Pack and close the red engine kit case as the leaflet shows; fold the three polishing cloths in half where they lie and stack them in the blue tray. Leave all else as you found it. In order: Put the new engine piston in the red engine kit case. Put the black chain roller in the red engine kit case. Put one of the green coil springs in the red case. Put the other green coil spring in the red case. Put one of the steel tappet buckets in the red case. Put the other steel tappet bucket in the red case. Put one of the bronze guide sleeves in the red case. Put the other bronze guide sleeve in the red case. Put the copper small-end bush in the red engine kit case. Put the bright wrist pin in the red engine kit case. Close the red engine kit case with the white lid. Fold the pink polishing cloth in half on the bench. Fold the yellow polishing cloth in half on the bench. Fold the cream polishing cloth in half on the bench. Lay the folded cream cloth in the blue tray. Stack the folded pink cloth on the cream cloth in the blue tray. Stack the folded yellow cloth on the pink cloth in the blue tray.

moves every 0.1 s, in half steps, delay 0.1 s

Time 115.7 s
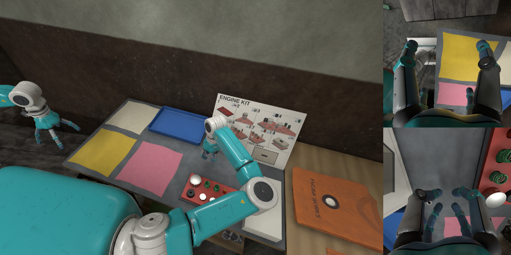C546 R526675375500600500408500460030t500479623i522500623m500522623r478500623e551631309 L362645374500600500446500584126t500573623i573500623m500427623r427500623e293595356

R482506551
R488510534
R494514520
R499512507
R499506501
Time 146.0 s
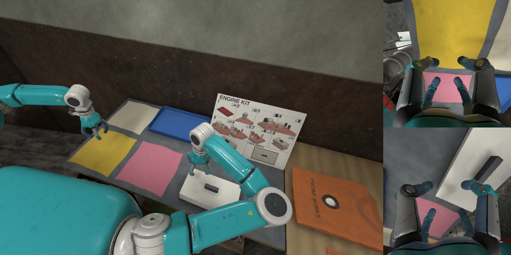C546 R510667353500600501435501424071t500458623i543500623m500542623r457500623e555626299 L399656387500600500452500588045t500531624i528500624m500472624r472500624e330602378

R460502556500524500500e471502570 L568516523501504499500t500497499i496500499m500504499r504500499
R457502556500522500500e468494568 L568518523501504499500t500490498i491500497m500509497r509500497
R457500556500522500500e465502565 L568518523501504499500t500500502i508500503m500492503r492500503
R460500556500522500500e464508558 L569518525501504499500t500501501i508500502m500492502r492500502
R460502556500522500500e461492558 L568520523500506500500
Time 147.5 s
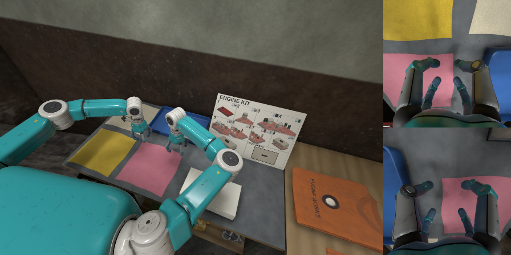C546 R487682385500600500409500459071t500458623i543500623m500542623r457500623e535633331 L440682403500600500459500591040t500527623i527500623m500473623r473500623e374619377

R499504499 L503504500
hold
R500498497 L500498497
hold
hold
hold
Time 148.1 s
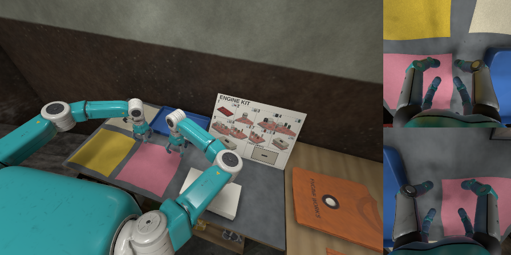C546 R487683385500600500409500459071t500458623i543500623m500542623r457500623e535633331 L441683403500600500459500591040t500527623i527500623m500473623r473500623e374620377

R499502499t500508500i492500500m500492500r508500500 L500500497
R499506499t500512500i488500500m500488500r512500500 L500506497
R500512497t500512500i488500500m500488500r512500500 L501512496
R500516497t500506500i489500500m500489500r511500500 L501516496
R499518499t500506500i495500500m500495500r505500500 L500518494
R499518499i496500500m500496500r505500500 L500518494
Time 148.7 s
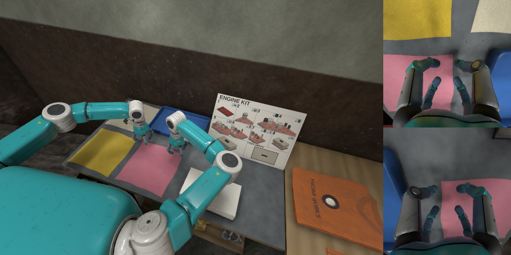C546 R487687385500600500409500459045t500470623i529500623m500529623r471500623e535635330 L441687402500600500459500591040t500527623i527500623m500473623r473500623e374622377

R500516497t500506498i494500498m500494498r505500498 L501516496
R500516497t500501500i498500500m500499500r502500500 L503514497
R500512500 L501512499
R500508500 L499510499
R499506499 L499506499
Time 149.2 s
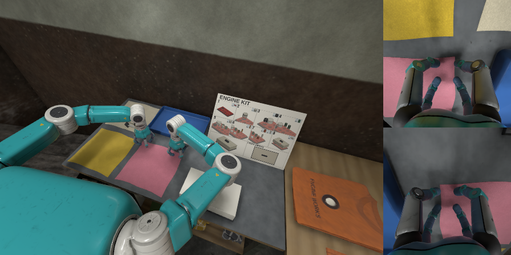C546 R487691385500600500409500459039t500474623i526500623m500526623r473500623e535637330 L442691402500600500459500591040t500527623i527500623m500473623r473500623e375625377

R500506497 L499504499
L499502499
R501500499 L499502499
R499500499
R499500499
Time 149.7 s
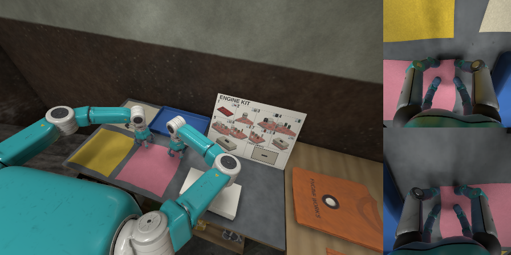C546 R487693385500600500409500459040t500473623i527500623m500527623r473500623e534638330 L441693402500600500459500591040t500527623i527500623m500473623r473500623e375625377

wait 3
R499500499 L501500499i500500501m500500501
R499502499 L501502499
hold
Ri501500500
hold
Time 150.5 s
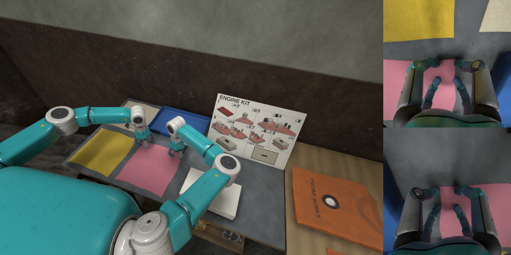C546 R487693385500600500409500459040t500473623i527500623m500526623r473500623e534638330 L441693402500600500459500591040t500527623i527500623m500474623r473500623e375625376

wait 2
Rt500506499i496500500m500496500r505500500 L500502497t500496500i495500500m500505500r504500500
R497500500 L501500496
R496500499t500505500 L504500496t500496500i494500500m500506500r504500500
R496500499t500504500i495500500m500496500r505500500 Lt500496500i494500499m500506499r504500500
R494500500t500504500m500496500r505500500 L503500497t500496500i494500499m500506499r504500500
Rt500505500i495500500m500496500r505500500 L504500496t500496500i498500499m500506499r504500500
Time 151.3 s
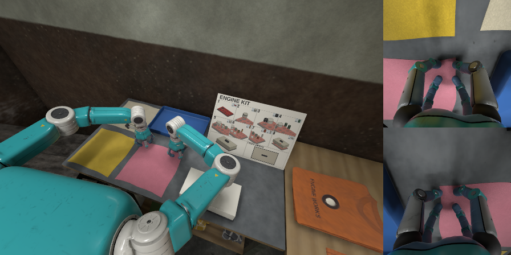C546 R486693385500600500409500459030t500480623i524500623m500523623r479500623e534638330 L442693401500600500459500591029t500521623i524500624m500479623r478500623e376625376

R496500501t500505500i495500500m500495500r505500500 L507500496t500496500m500505500r504500500
R494502500t500504500i499500500m500495500r505500500 Lt500496500m500504500r504500500
R493502499t500505500m500495500r505500500 L504500496t500496500m500504500r504500500
R493502499t500505500m500495500r506500500 L503500494t500495500m500505500r504500500
R493502499t500505500m500495500r506500500 L503500494t500495500i500500501r505500500
